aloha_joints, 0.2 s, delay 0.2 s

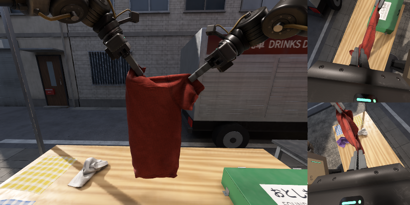R joints 150 29 -119 72 -35 66 106, 546 -134 1368, 19 73 -66, 97 -25 0, 3. L joints 157 10 -136 64 -15 70 -69, 557 51 1389, 29 -54 -79, -96 -13 -26, 5. Torso joints 634. Base. Head 0 14. Camera 144 0 1381, 97 0 -24, 0 -100 0
[2.743, 0.168, -2.373, 1.114, -0.256, 1.221, -1.210, 0.04, 2.619, 0.500, -2.079, 1.263, -0.610, 1.154, 1.842, 0.02, 0.634, 0.000, 0.000, 0.000, -0.001, 0.245]

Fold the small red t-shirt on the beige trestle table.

[2.744, 0.168, -2.375, 1.116, -0.256, 1.221, -1.213, 0.00, 2.618, 0.497, -2.075, 1.256, -0.610, 1.157, 1.846, 0.05, 0.634, 0.000, 0.000, 0.000, -0.001, 0.245]
